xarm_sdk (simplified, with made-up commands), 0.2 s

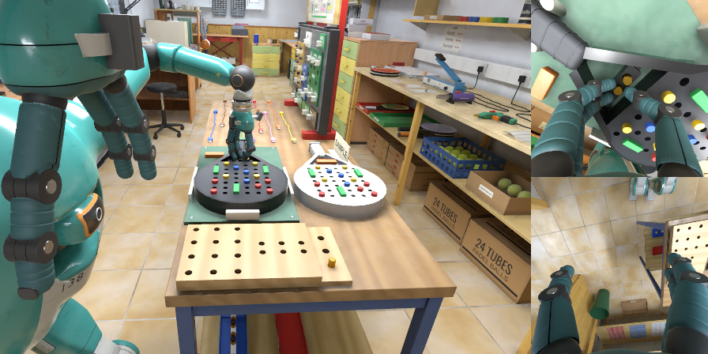R 353 -262 309, 0 0 -100, 0 100 0, 126, tips 0 -75 146, 12 74 147, -12 74 147. L 387 474 44, 0 0 -100, 71 -71 0, 12, tips 0 15 145, 12 -13 146, -12 -16 147. Base. Camera 485 -477 445, -2 90 -44, 100 4 4
right.set_servo_cartesian([352.9, -261.9, 309.2, 180.0, 0.0, 180.0])
right.set_gripper_position(850)
right.move_thumb(0.0, -74.9, 145.6)
right.move_index(11.5, 73.6, 146.7)
right.move_middle(-11.5, 73.6, 146.7)
left.set_servo_cartesian([387.2, 473.7, 44.2, -179.8, 0.2, 44.9])
left.set_gripper_position(84)
left.move_thumb(0.0, 15.0, 145.1)
left.move_index(11.5, -13.1, 146.1)
left.move_middle(-11.5, -16.1, 146.5)
base.move(0.0, 0.0, 0.0)

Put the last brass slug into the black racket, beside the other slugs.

left.set_servo_cartesian([387.2, 473.7, 60.2, -179.9, 0.2, 45.0])
left.set_gripper_position(92)
left.move_thumb(0.0, 16.0, 145.1)
left.move_index(11.5, -15.1, 146.1)
left.move_middle(-11.5, -15.6, 147.5)
